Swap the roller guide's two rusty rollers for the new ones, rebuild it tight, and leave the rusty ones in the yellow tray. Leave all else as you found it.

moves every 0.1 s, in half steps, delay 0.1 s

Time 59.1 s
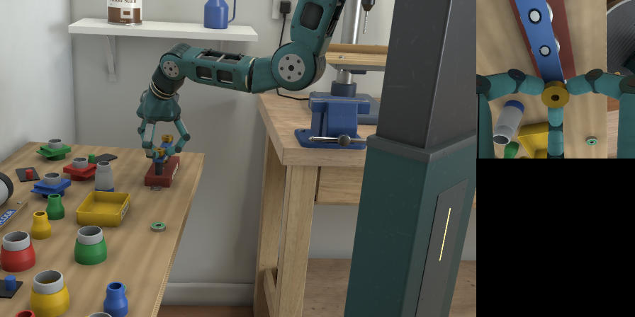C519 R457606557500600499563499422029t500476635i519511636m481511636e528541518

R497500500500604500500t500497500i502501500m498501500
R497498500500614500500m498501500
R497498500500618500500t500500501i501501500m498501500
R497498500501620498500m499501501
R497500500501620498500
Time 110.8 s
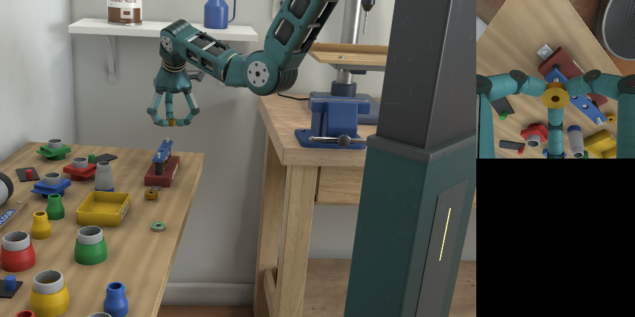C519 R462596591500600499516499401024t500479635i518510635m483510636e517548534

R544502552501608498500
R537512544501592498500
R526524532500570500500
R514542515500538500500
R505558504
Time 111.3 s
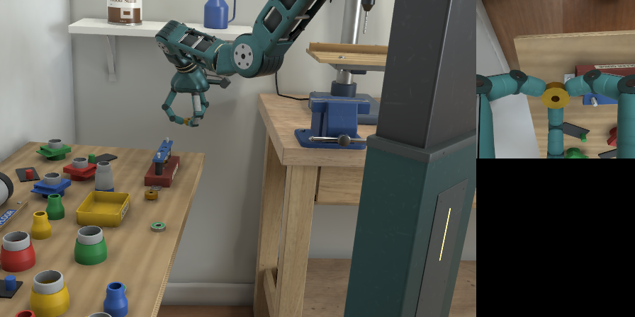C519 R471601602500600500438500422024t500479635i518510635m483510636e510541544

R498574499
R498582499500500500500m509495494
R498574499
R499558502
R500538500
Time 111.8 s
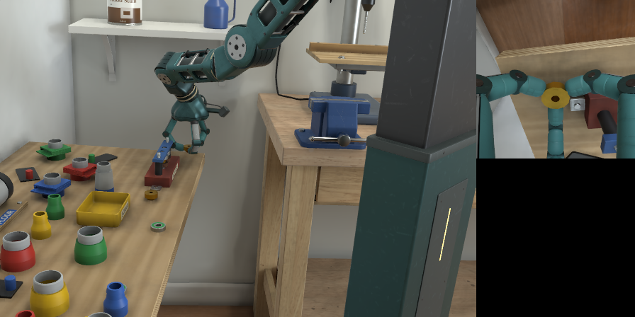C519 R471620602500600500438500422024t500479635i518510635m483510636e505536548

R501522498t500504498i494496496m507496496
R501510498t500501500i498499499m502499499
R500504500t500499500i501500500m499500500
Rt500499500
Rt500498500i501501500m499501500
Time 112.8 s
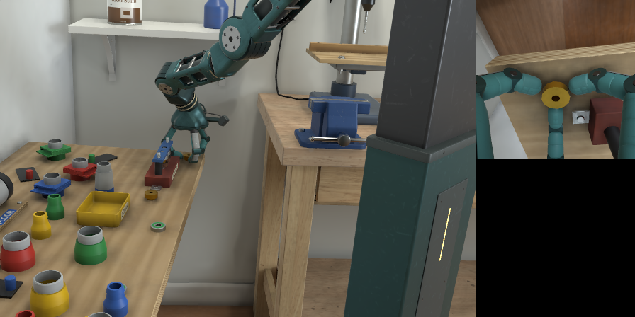C519 R471623602500600500438500422035t500474634i522513635m478513636e503534550

hold
R500494500
R500480500
R500458500
R501432498
R501414498
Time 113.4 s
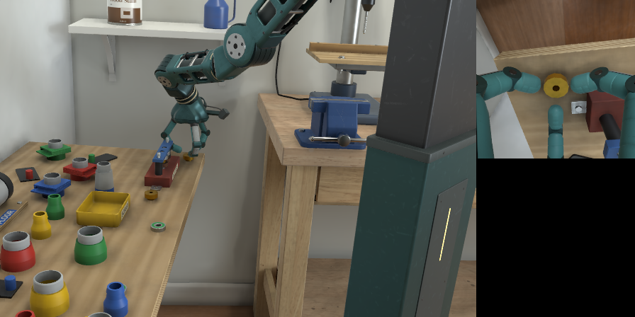C519 R471617602500600500438500422037t500473636i523513636m477513636e506537547

R500402500
R500420500500514500500t500497500i503502500m497502500
R500460500502538501500
R500486500507566510500t500497500
R500492500515588521500
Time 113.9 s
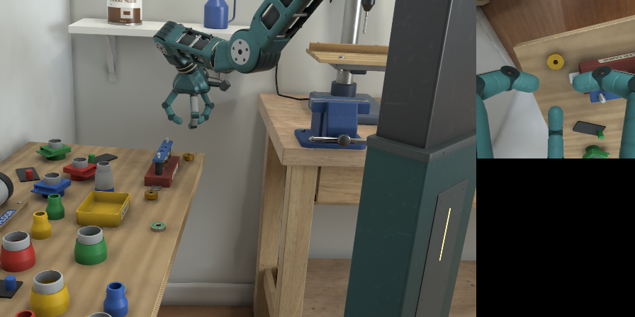C519 R471599602498600502424500435042t500471636i526515636m474515636e508540545

R501492498517588527500
R504490498516572532500
R505490496515556533500
R502490497517550535500
R501490498514560542500
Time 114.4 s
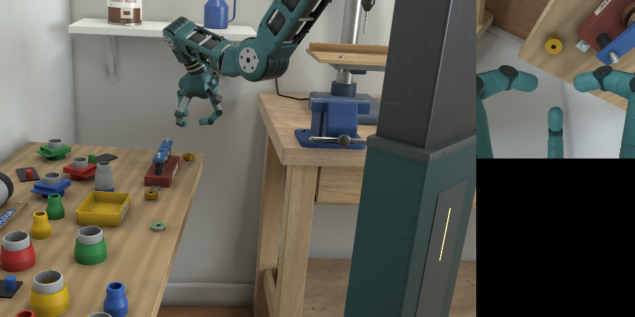C519 R471596602479595524402479495044t500470636i526515636m474515636e513543543

R501490498509576556500
R503492500498586560500
R503496500482588556500
R502498501466588550500
R499502502457586543500
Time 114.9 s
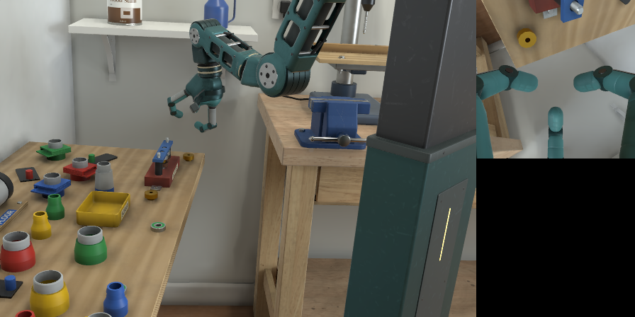C519 R471594602463581545450442564044t500470636i526515636m474515636e525550537

R498504503449588530500
R498508503440592518500
R498510503441584506500
R498510503451566496500
R499508502460554491500
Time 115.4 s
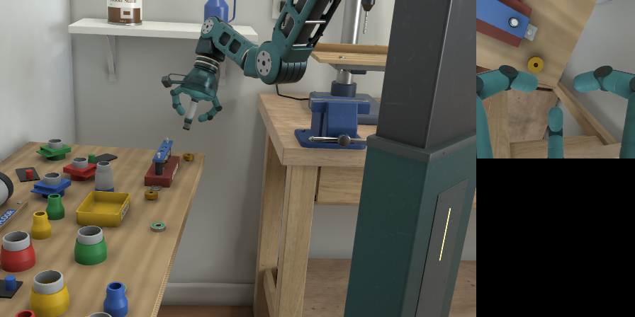C519 R471597602481595525522479595044t500470636i526515636m474515636e522544549

R499508502465550487500
R494502488467558488500
R483490465471574489500
R473486436477584491500
R466492411486584495500
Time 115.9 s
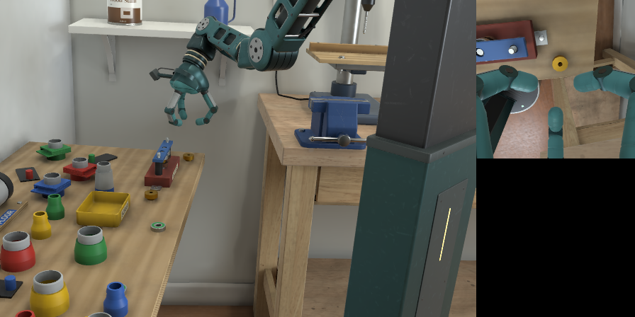C519 R468596595498600503573499568044t500470636i526515636m474515636e519542551

R465500403494582498500
R467504406498580499500
R471510424498576499500
R480518449499566502500
R490518473499546502500
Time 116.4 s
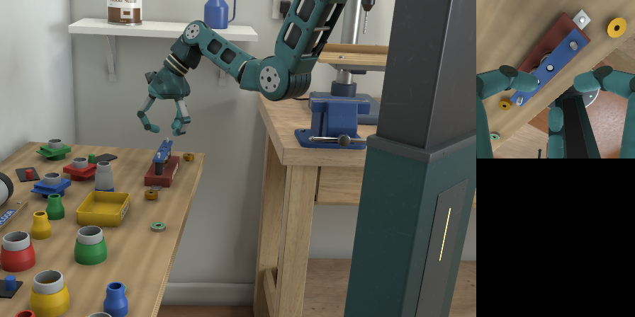C519 R460598574500600500600500505044t500470636i526515636m474515636e525552531

R497510490499522502500
hold
hold
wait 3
R503500500
hold
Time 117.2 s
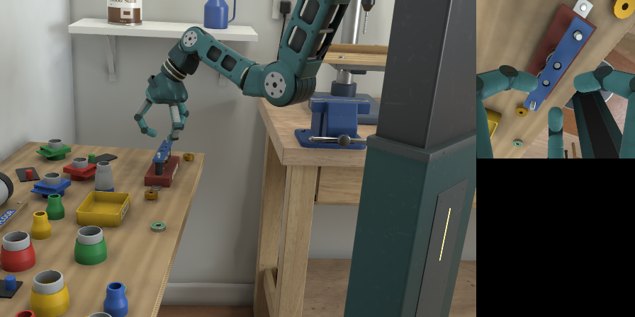C519 R459599573500600500600500496044t500470636i526515636m474515636e526552529

hold
hold
R500512500
R501524498501500498500
R501536498
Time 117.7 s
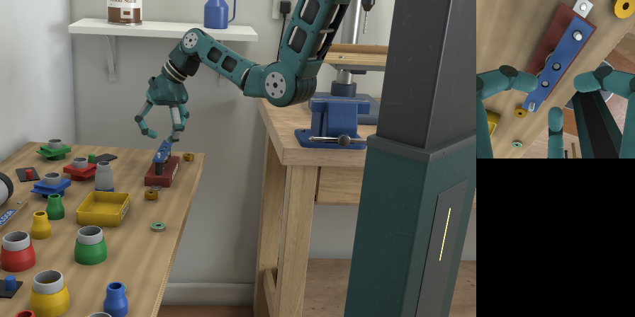C519 R460602573500600500600500496044t500470636i526515636m474515636e526553529

R501542498
R501534498
R501522498i498499500m502499500
R500512500t500502500i496498500m504498500
R500508500
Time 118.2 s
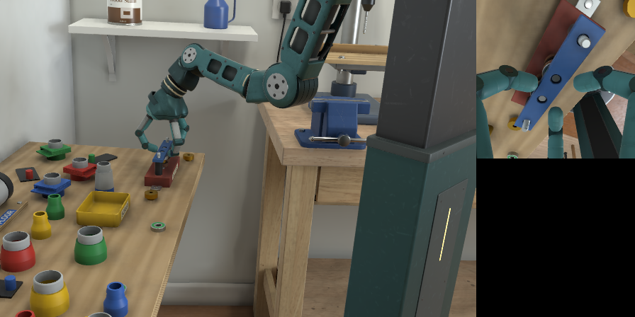C519 R460609572500600500600500496043t500470636i526515636m475515636e527553528

Rt500506500i496498500m504498500
Ri496498500m504498500
Rt500499500i496498500m504498500
Ri496498500m504498500
Rt500500499i499500500m501500500
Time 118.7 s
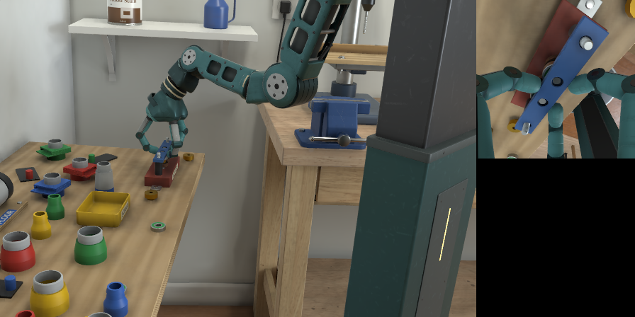C519 R460610572500600500600500496033t500472637i520512636m481511636e527553528

Rt500504498i498499498m502499498
Ri497498498m503498498
Rt500505499i496498498m504498498
Rt500505499
hold
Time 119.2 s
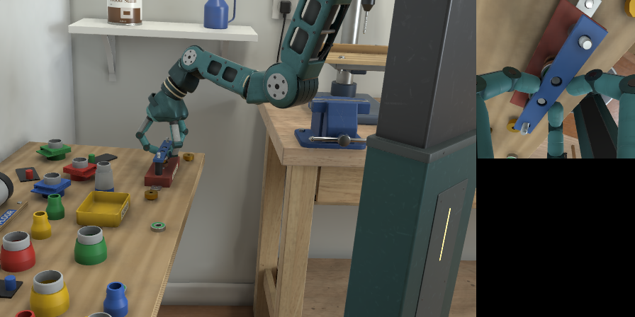C519 R460610572500600500600500496030t500473637i519511636m482511636e527553528

hold
hold
R497500500
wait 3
R497490500
R497476500
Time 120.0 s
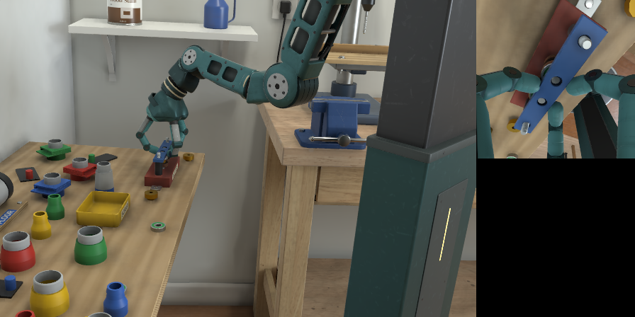C519 R460610572500600500600500495030t500473637i519511636m482511636e527553528

R497454500
R498440499
R493446493500496500500t500505497i498499499
R486466482500490500500
R469482468498484499500
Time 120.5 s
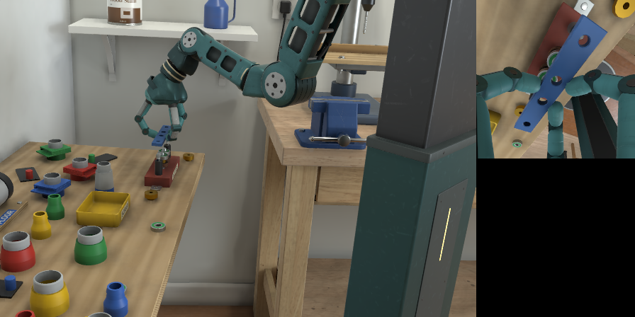C519 R459598571500600500600500498029t500473637i518510636m482510636e525552529

R452490453498478499500
R442496440500474500500
R441502435500472500500
R448512445499478502500
R462526460499484502500
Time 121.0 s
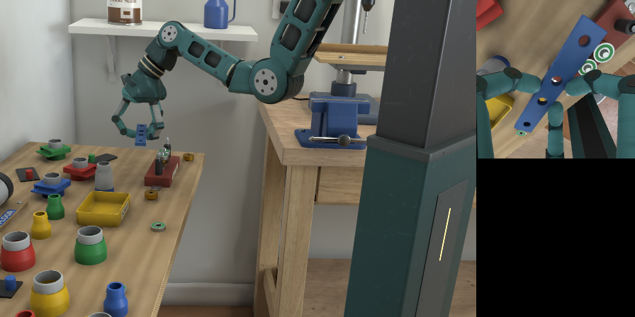C519 R445596557501600500598499519028t500474636i518510636m482510636e518550527

R480544480
R495560494
R503576500
R502584501
R502576501
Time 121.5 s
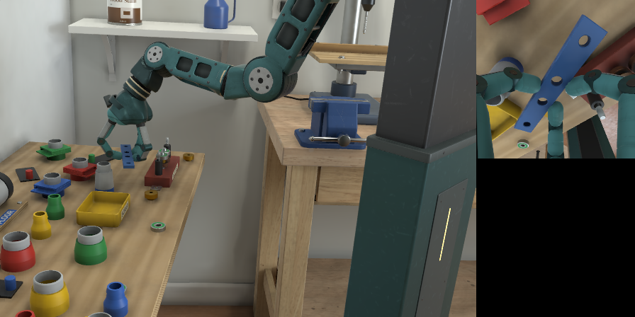C519 R442612554500600500597500524028t500474636i518510636m482510636e516550527

R500558500
R500536500
R500520500t500504498i499499499m501499499
R500510500t500501500i499500500m501500500
Rt500499500i501500500m499500500
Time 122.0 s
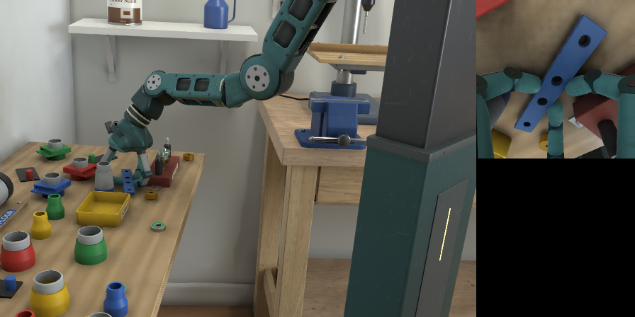C519 R442624554500600500597500524029t500473637i518510636m482510636e515549528

R500500500500498500500t500498500i501501500m499501500
Rt500498500i502501500m498501500
Rt500498500i503502500m497502500
Rt500494500i507504500m493504500
hold
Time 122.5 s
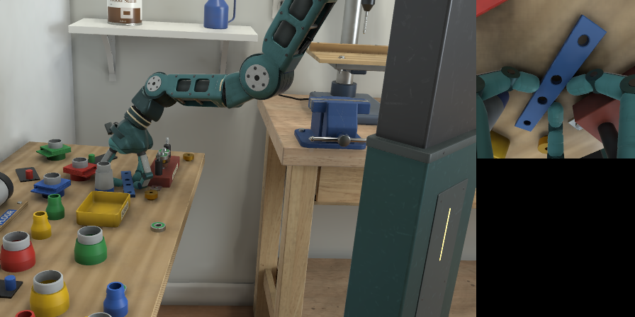C519 R442624554500600500597500525034t500471636i521512636m480512636e515549528

Rt500495500
Rt500498500
R500492500t500501500
R500480500
R500464500t500503500
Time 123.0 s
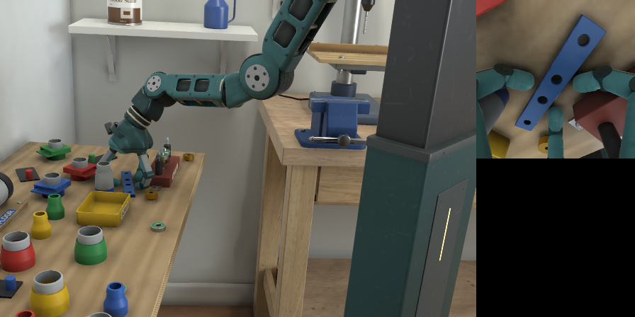C519 R442623554500600500597500525046t500466636i526515636m474515636e515549528

R500448500t500503500
R500432500
R500422500
R500424500
R505432504500504500500t500498501i502501501m497501501
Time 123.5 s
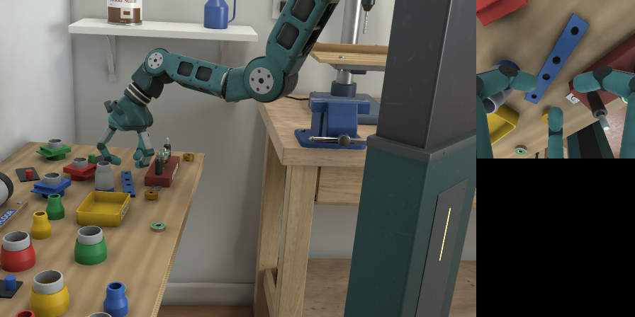C519 R442606554500600500597500525044t500469636i526515636m474515636e517550527

R525446520500516500500
R548464540498530499500i502501501
R566484555498544499500
R573500560501552498500
R558514547501546498500
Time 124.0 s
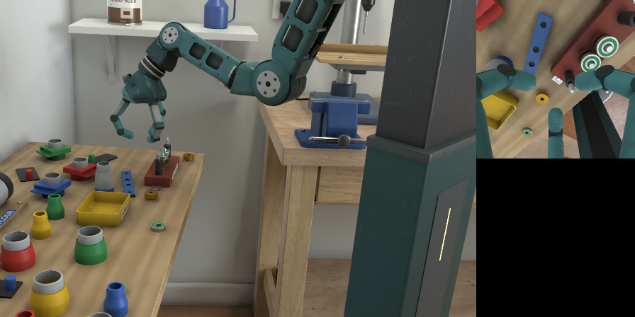C519 R453596563500600499600500499048t500468637i528516637m472516637e525553526

R536520529500534500500
R517516515501518498500
R505506504501506498500
hold
hold
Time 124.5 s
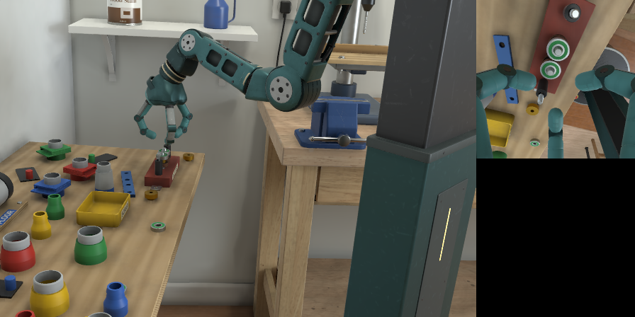C519 R460599568500600500598500478048t500468637i528516637m472516637e528554525

R500514500
R500530500
R498544499
R498550499
R500542500
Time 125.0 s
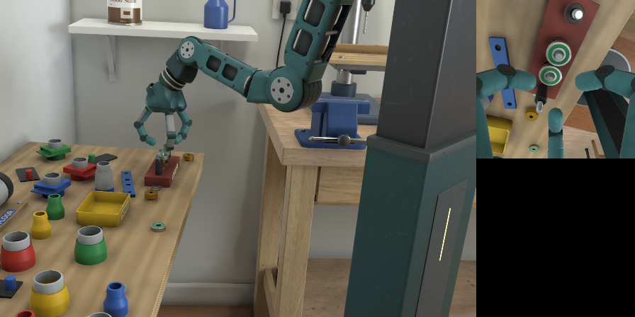C519 R459606568500600500598500478048t500468637i528516637m472516637e529554524

R500528500t500503500i498499500m503499500
R500514500t500505500i496498500m504497500
R500508500
Rt500505500i495497500m505497500
Rt500501500i495497500m505497500
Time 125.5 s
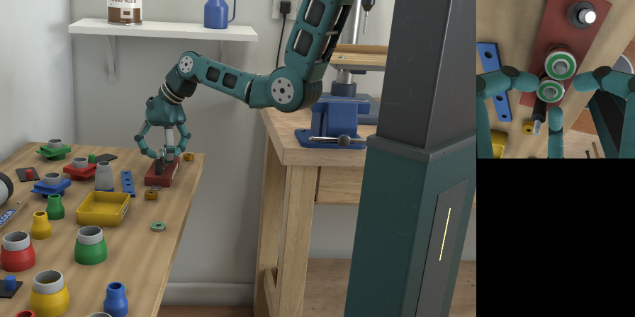C519 R459612568500600500598500478040t500472637i525514637m475514637e529554524

Rt500500499i495497500m505497500
Rt500500499i495497500m505497500
Ri495497499m505497499
Ri495497500m505497500
Ri495497500m505497500
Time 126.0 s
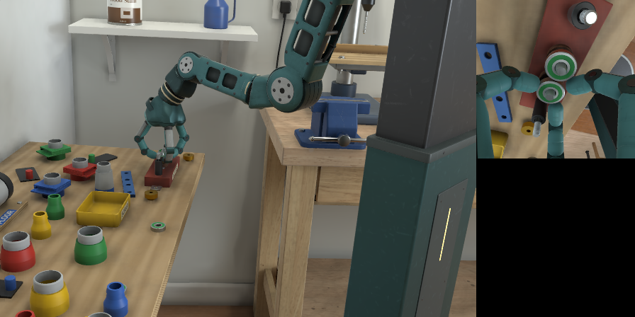C519 R459612568500600500598500478029t500472637i517510637m483510636e529554524

Ri496498500m504498500
Ri499500500m505497500
Rt500504499i498499498m502499498
Rt500507497i494497496m505497496
Rt500508497i493496495m505497495
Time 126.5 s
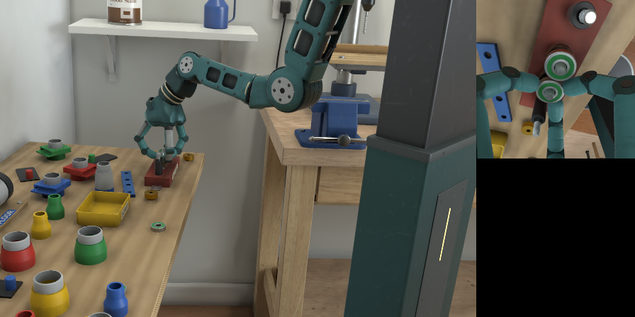C519 R459612568500600500598500478024t500472637i515509637m487508637e529554524

hold
Rt500506497m505497497
R501498498
R501490498
R500478500
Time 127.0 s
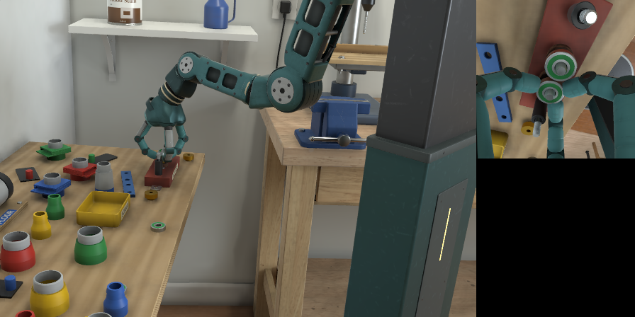C519 R459612568500600500598500478022t500473637i514508636m487507636e529554524

R500458500
R501444496
R499450474500494500500
R498468452500486500500
R497486446500486500500
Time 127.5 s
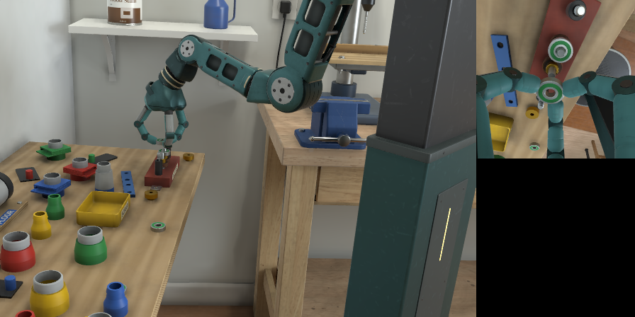C519 R459601565500600500598500481022t500473637i514508636m487507636e530554523

R497496456500488500500
R498498476
R500500493498498499500
hold
hold
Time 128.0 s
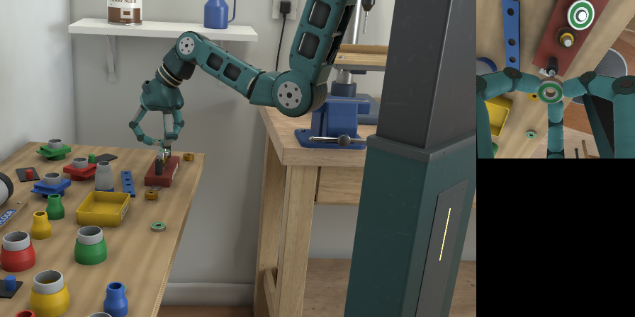C519 R459599557500600500599500488022t500473637i514508636m487507636e531555521

R499516502
R499532502
R500530500t500507496
R500522500
R500520500
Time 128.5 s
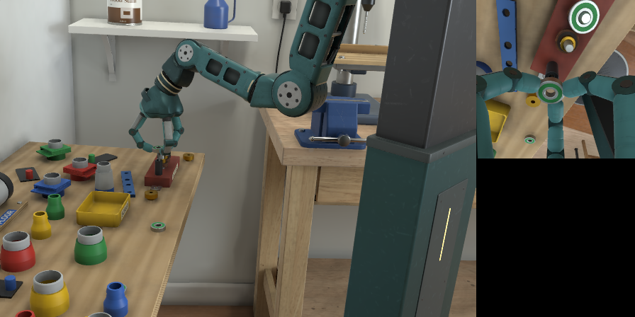C519 R458605557500600500599500488022t500473637i514508636m487507636e531555520

R502522501
R500516500
R500510500
R500504500
R500502500i495496497
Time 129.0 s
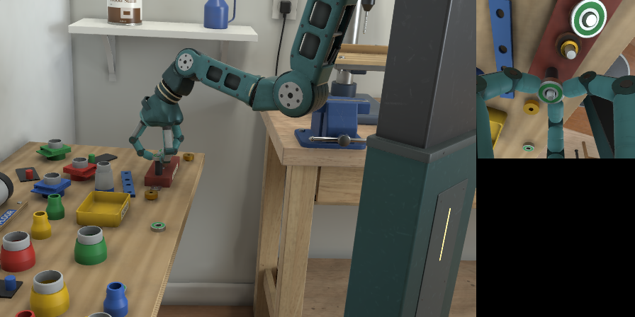C519 R459609557500600500599500488022t500474637i514508636m487507636e532555520

hold
hold
R500502500t500505497i496497497m503498498
Rt500502499i498499499m501499499
R500502500t500499500i501500500m499500500
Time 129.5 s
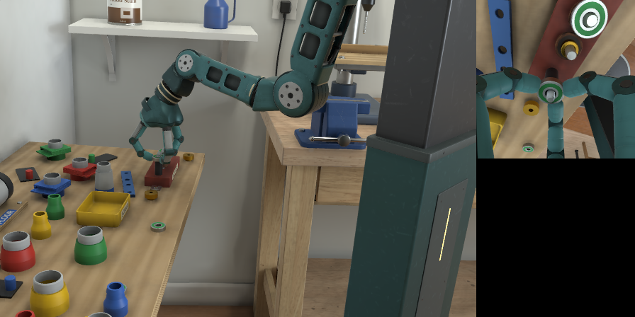C519 R459609557500600500599500488022t500473637i514508636m487508636e532555520

Rt500499500
Rt500498500i502501500m498501500
Rt500498500i502501500m498501500
Rt500495500i507504500m493504500
R500498500t500492503i512507500m487508500
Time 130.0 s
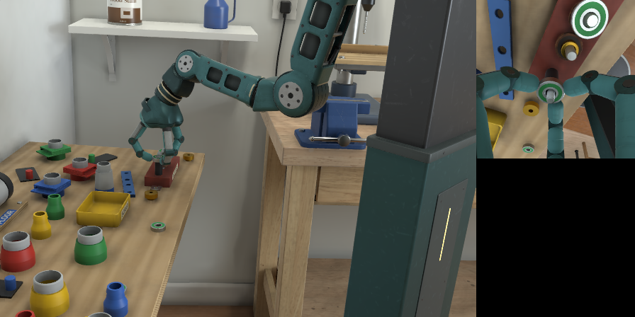C519 R459610557500600500599500488028t500470637i517510637m485509636e532555520

R500492500t500495503m488507501
R500482500t500499501
R500468500t500503498
R499456504t500505497i498499500m502499500
R499458522500496500500t500503499i498499499m503499499
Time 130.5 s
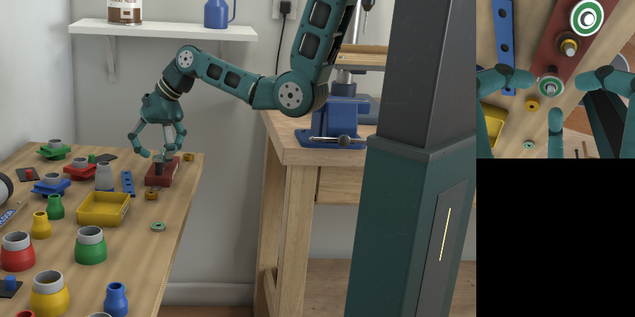C519 R459604557500600500599500488049t500466638i528516637m472516637e531555520

R499468542500494500500t500503499i495497498m506497497
R501484563500494500500t500499501i499500500m501500500
R501496577500492500500t500501499i497498499m503498499
R499512569500490500500i501501501m498501501
R499526549500492500500t500500499i499499500m501500500
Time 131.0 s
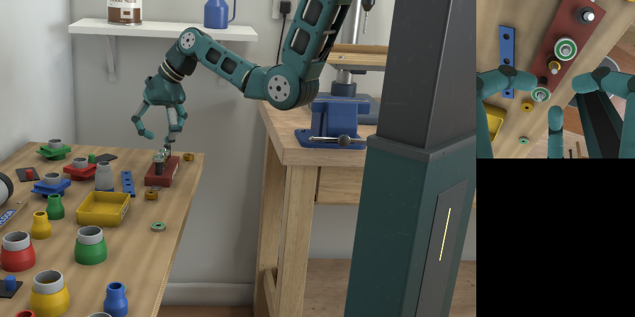C519 R459599572500600500600500494041t500469637i524514636m476514636e525552529

R500544524t500501500i501501501m498501501
R501554508
R500546500
R501528498t500503500i498499500m502499500
R500514500500498500500t500506500i496498500m504497500
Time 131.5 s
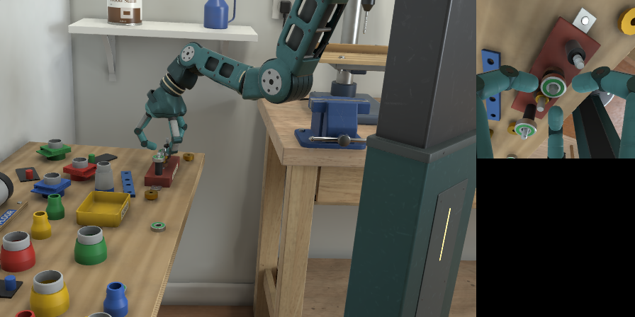C519 R459610576500600500600500497042t500470636i525514636m475514637e525552531

R500508500
Rt500504500i496498500m504497500
R500502500t500503500i496498500m504497500
Ri496498500m504497500
Rt500498500i496498500m504497500
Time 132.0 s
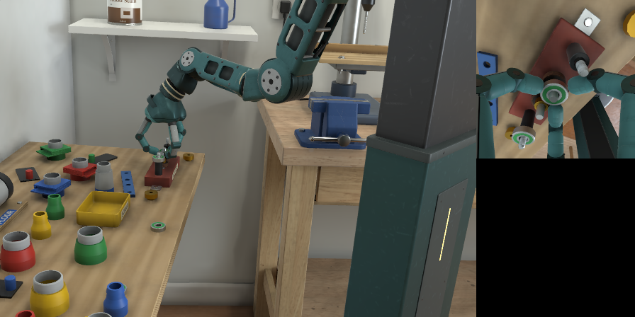C519 R458612576500600500600500498028t500477636i519511636m481511637e524551531

Ri496498500m504497500
Rt500500499i499500499m501499499
Rt500504498i497498497m503498497
Rt500507497i494496495m506496495
R498498499t500507497i492495495m508495494
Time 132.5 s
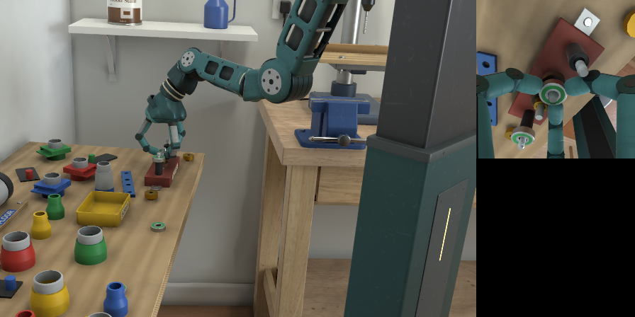C519 R459612577500600500600500498025t500476636i517510635m484509636e525551531

R498488499
R500476500m507496496
R500458500
R499444504500502500500
R501452526500506500500
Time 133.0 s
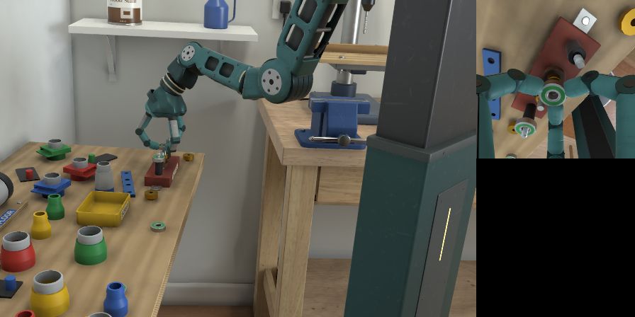C519 R459607576500600500600500498023t500477636i516509635m485509635e525552531

R502468548500510500500
R503486554500510500500
R501496546500506500500
R501500526501504498500
hold
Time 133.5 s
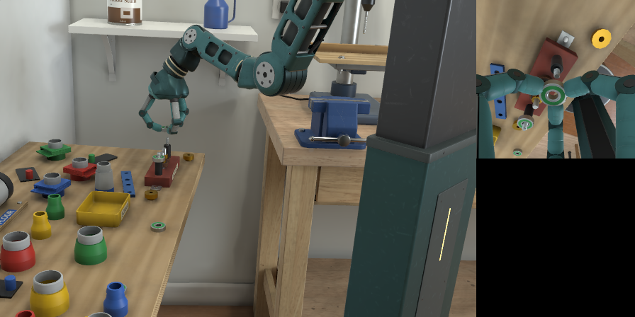C519 R459600587500600500600500491023t500477636i516509635m485509635e521549538

Rt500507496i494497496
hold
R500500500
hold
R500504500
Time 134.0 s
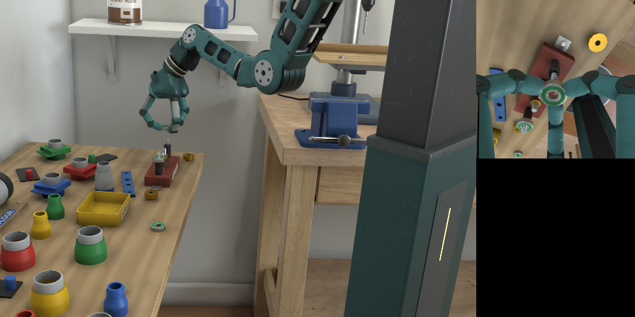C519 R459600588500600500600500490023t500477636i516509635m484509635e521549538

R500512500
R501520498
R500522500
R500520500i493497497m507497497
R500516500
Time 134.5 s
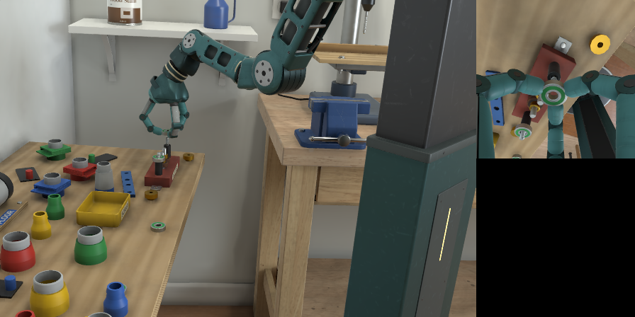C519 R459604588500600500600500490023t500477636i516509635m484509635e521549538

R500518500
R500522500
R500520500
R500514500
R500508500
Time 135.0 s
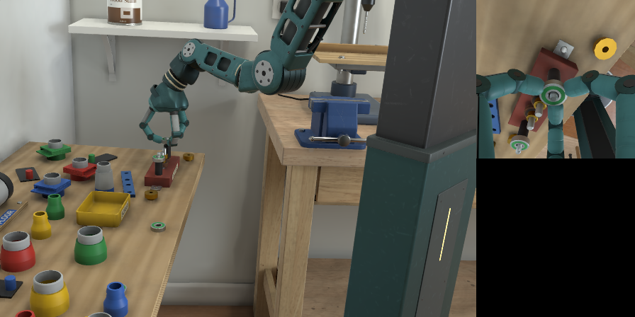C519 R459609588500600500600500490023t500477636i516509636m484509636e522549538

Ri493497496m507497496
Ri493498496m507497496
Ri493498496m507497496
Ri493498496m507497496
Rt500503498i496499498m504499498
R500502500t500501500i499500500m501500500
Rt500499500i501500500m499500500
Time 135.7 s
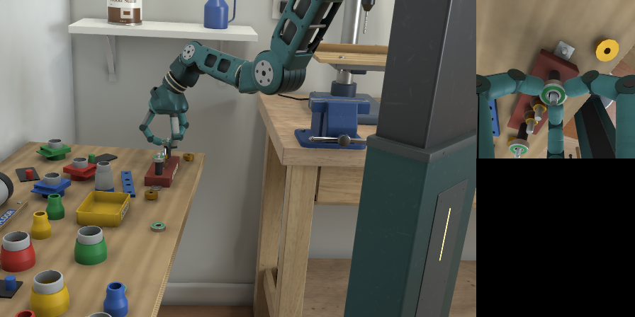C519 R459609588500600500600500490023t500477636i516509636m484509636e522549538

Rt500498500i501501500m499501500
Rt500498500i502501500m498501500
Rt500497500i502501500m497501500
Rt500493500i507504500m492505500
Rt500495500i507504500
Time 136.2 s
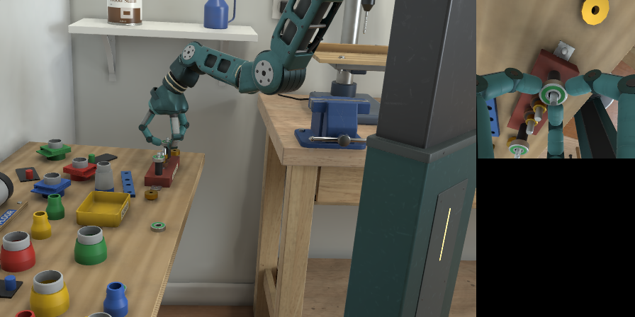C519 R459610588500600500600500490030t500474636i519511636m481511636e522549538

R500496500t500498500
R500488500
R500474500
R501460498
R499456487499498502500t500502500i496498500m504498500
